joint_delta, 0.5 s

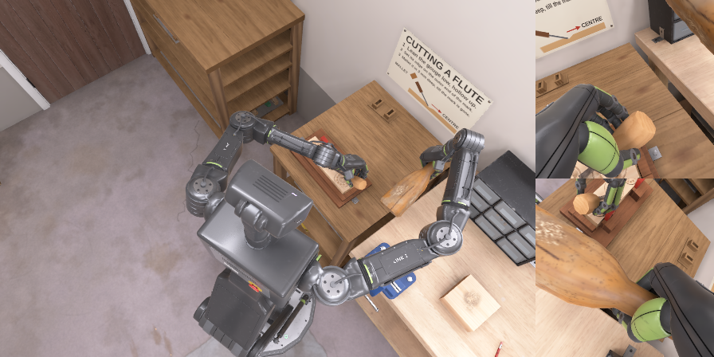R joints 95 36 -84 53 99 -94 -57, 579 -303 1090, -12 -39 -91, 22 88 -41, 0, tips 15 46 120, 22 49 125, 4 43 123, -12 47 122, -27 49 109. L joints 73 19 -85 102 46 -58 76, 473 -101 983, -11 -35 -93, -94 35 -2, 32, tips 14 -21 124, 21 -69 125, 4 -68 125, -13 -63 122, -27 -63 109. Torso joints 479. Base. Camera -173 -203 2278, 33 26 -91, 59 -81 -2

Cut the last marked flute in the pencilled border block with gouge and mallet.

R501493501486506490495500t508535477i495467478m502490494r500500500l500501500 L499501500504499498503485t503463486i499524492m501511496r500505498l500500500 B500500500
